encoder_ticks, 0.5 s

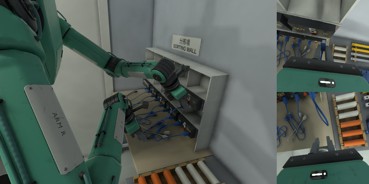R joints 18 40 -65 126 2 -86 75, 420 -160 155, 52 -3 -86, -8 -100 -1, 26. L joints 51 -5 -70 81 14 -90 67, 620 -159 273, 57 -3 -82, -6 -100 0, 15. Torso joints 861. Base. Camera 216 -633 605, 33 85 -42, 93 -36 1
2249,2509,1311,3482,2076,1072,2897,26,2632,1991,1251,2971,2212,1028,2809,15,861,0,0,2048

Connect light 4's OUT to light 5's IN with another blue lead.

2249,2509,1311,3482,2076,1072,2897,26,2635,1988,1254,2957,2213,1041,2802,0,861,0,0,2048
